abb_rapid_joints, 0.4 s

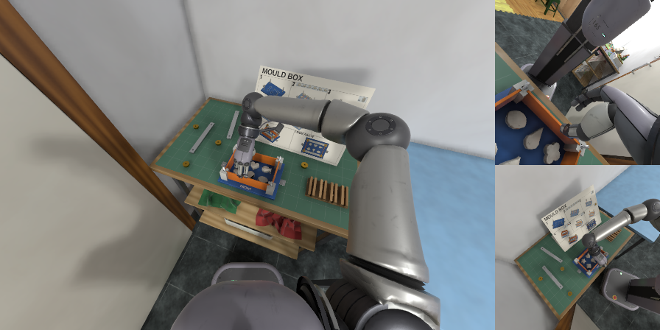R joints 109 19 63 79 -33 -88 -113, 433 2 895, 0 0 -100, -94 34 0, 35, tips 13 15 105, 20 63 106, 5 64 105, -8 34 55. Torso joints 687. Base. Head 0 54. Camera 124 -1 1350, 58 0 -81, 0 -100 0
MoveAbsJ [109.3,19.4,63.1,78.9,-32.5,-88.2,-113.3], vmax, fine, tool0;
g_MoveTo 35.3;
Set_thumb [12.9,15.5,104.7];
Set_index [19.8,63.2,105.9];
Set_middle [5.4,63.5,105.4];
Set_ring [-8.1,34.0,55.2];
Set_torso [687.4];
Set_base [0.0,0.0,0.0];
Set_head [-0.1,54.4];

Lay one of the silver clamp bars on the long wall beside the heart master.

MoveAbsJ [109.1,18.7,63.1,78.1,-32.4,-88.3,-113.2], vmax, fine, tool0;
g_MoveTo 35.5;
Set_thumb [13.1,15.2,104.7];
Set_index [19.8,63.3,105.9];
Set_middle [5.4,63.6,105.3];
Set_ring [-8.1,33.9,54.7];
Set_base [15.8,17.9,-0.1];
